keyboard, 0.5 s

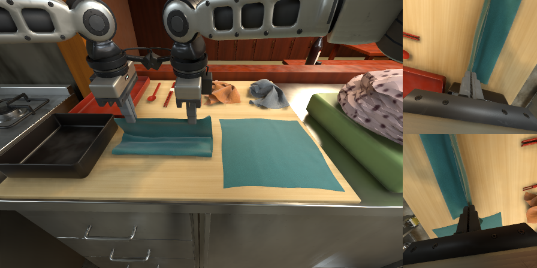R -23 239 348, 0 99 11, 3 -11 99, 2. L -176 239 353, 0 99 12, -3 12 -99, 2. Base. Head 0 40. Camera 315, 0 64 77, 100 0 0

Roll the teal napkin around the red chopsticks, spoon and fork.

R> a2 f9 s55 i4 L> a1 f9 s54 i4
